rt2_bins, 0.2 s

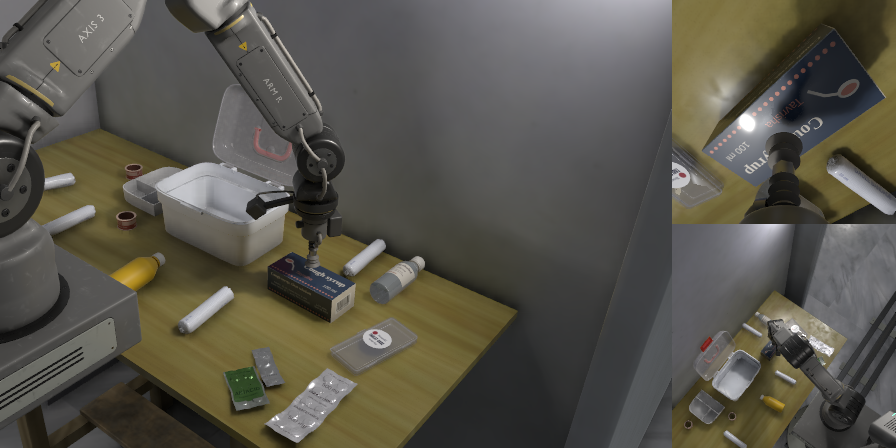R 499 -136 809, 0 0 -100, 53 85 0, 0. Base. Camera -257 -699 1443, 71 49 -51, 59 -80 6

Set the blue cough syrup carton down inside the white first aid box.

0 128 129 115 128 128 128 255 128 128 128
